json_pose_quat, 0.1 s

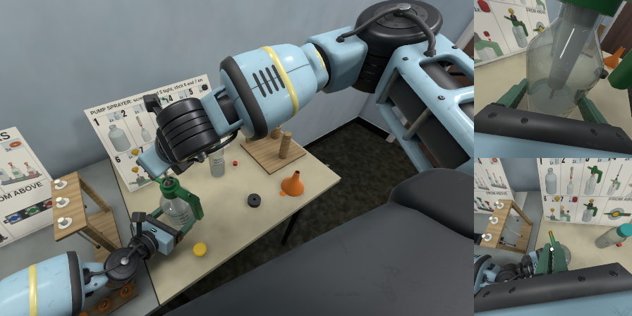R 498 0 1034, 56 30 -77, 49 -87 1, 6. L 494 4 804, 59 -72 -36, -77 -63 1, 91. Base. Head -24 47. Camera 147 -32 1384, 62 -28 -74, -41 -91 0
{"right": {"position": [0.498, 0.000, 1.034], "rotation": [0.081, -0.910, -0.238, -0.329], "gripper": 0.006}, "left": {"position": [0.494, 0.004, 0.804], "rotation": [0.244, 0.747, -0.351, 0.509], "gripper": 0.091}, "base": [0.000, 0.000, 0.000], "head": [-0.422, 0.829]}

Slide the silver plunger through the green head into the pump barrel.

{"right": {"position": [0.498, 0.000, 1.003], "rotation": [0.081, -0.910, -0.238, -0.330], "gripper": 0.000}, "left": {"gripper": 0.084}, "head": [-0.421, 0.829]}
